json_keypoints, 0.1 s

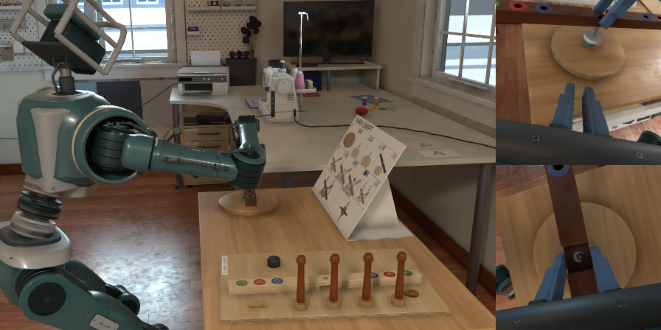R 552 -45 97, 24 35 -91, 84 -54 1, 32. L 462 121 87, 50 -69 -52, -80 -59 1, 12. Base. Camera -391 -1362 625, 56 78 -29, 81 -59 -1
{"right": {"points": [523.2, -86.9, 205.6, 529.7, -30.7, 96.6, 573.3, -58.7, 97.1]}, "left": {"points": [402.0, 203.7, 149.3, 449.7, 111.3, 87.3, 475.2, 130.2, 86.9]}, "base": [0.0, 0.0, 0.000]}

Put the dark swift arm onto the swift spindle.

{"right": {"points": [523.0, -86.8, 195.5, 543.1, -39.3, 86.7, 559.9, -50.1, 87.0]}, "left": {"points": [401.9, 203.7, 149.3, 449.6, 111.3, 87.3, 475.1, 130.2, 87.0]}}
